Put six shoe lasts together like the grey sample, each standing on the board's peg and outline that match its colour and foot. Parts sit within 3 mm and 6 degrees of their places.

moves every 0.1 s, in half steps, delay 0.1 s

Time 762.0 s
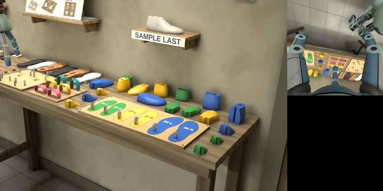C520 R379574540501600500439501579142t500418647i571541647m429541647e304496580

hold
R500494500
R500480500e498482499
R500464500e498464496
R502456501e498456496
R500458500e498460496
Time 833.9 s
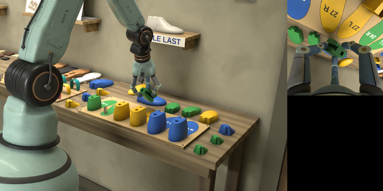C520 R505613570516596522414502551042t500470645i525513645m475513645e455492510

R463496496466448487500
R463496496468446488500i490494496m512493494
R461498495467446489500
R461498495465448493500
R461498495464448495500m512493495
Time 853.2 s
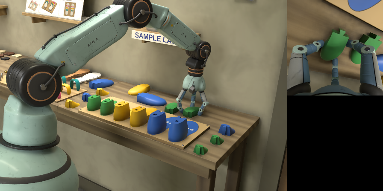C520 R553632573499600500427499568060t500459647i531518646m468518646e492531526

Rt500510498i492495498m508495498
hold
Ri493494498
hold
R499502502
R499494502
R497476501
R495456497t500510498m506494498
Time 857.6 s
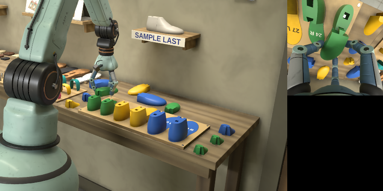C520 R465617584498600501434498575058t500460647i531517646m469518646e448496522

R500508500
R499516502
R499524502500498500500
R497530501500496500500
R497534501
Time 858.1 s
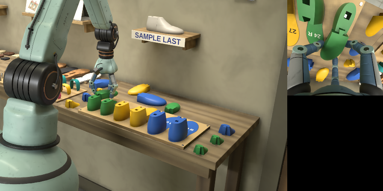C520 R465621585498600501433498575058t500460647i531517646m469518646e449498524

R497532501500496500500
R498528499
R498524499500496500500
R498516499
R499508502
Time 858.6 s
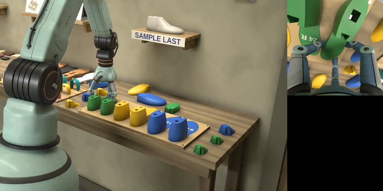C520 R464629585498600501431498572058t500460647i531517646m469518646e450501529

hold
hold
R500506500
R500508500
R500510500
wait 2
R499510502501498503500
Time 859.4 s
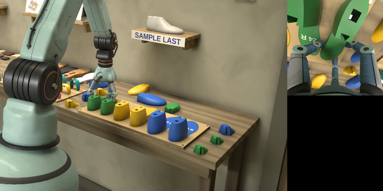C520 R464629585499600501431499572058t500460646i531517646m469518646e450502529

hold
R499510502501498503500
R499512502499496502500t500508499i497495499m502495499
R499512502t500503500i499498500m501499500
Rt500499500i501501500m499501500
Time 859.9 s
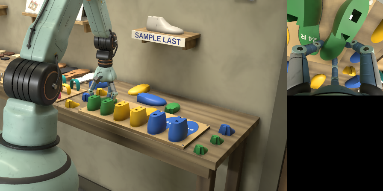C520 R464629585499600500430499571059t500459646i531517646m468517646e450502530

Rt500497500i503502500m497502500
Rt500496500i504502500m496503500
hold
R500510500i504501500m497502501
Rt500496501i504501501m497502502
R500508500t500495501i504501501m496502502
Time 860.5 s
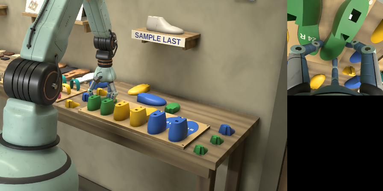C520 R463629585499600500429499571063t500458646i533519646m467518645e450502530

R500500500t500494501m496503502
R500488500i503502501m495503502
R502466501t500499500i501501500
R503446499502504501500t500504500i502502500m498502500
R508448498502516501500
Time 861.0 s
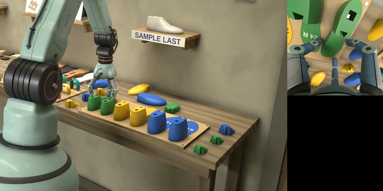C520 R464624585498600501430498571072t500453647i536520647m463521647e449500527

R516458500500528500500t500499500i504503500m496503499
R526472499500544500500i504503500
R533486499501558498500
R539492498501566498500
R539492498503568499500
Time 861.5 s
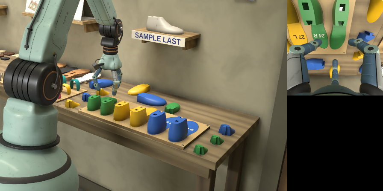C520 R470616585499600502462497593078t500453647i541523647m459524646e449496522

R539492498503568499500
R539492498503568499500
R539492498502568501500
R538492499502566501500
R539492498504566500500
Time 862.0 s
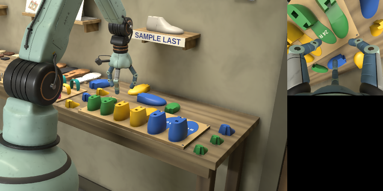C520 R482613584501600505532495595079t500453647i541524647m459524646e453496520

R539492498504568500500
R539492498503568502500
R539492498503568502500
R539492498503568502500
R539492498505566503500
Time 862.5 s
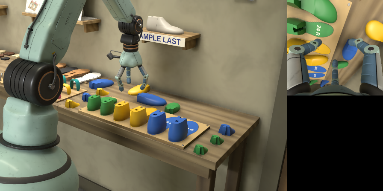C520 R492611583503600507579493561079t500453647i541524647m459524646e455497519

R539494498506566501500
R537496497508566502500
R537500497511564502500
R536504498515564502500
R534508497518562501500
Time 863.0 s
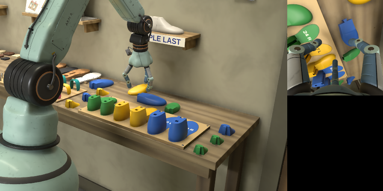C520 R502610583506599513600494502079t500453647i541524647m459524646e458497518

R535510496520560502500
R535510496521560503500
R535508496522560506500
R534508497524560507500
R534510497523558509500
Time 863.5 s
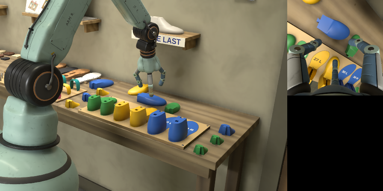C520 R512612582513595527584504446079t500453647i541524647m459524646e461497516

R534510497523558512500
R535510496525558513500
R535510496527556514500
R535508496528556515500
R534508497527554516500
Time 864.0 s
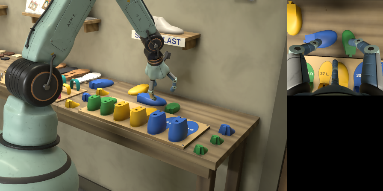C520 R523615581521589542537532413079t500453647i541524647m459524646e465498514

R534510497528554519500
R536510498530552520500
R536508498532552521500
R533506499531548523500
R532508498529544522500
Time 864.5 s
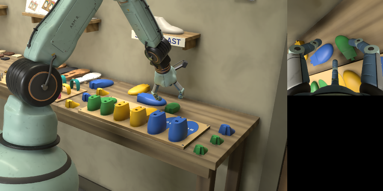C520 R532617581526581552490556418079t500453647i541524647m459524646e470501514

R526504499523534516500
R516502500514522511500
R507502500508510507500
hold
hold
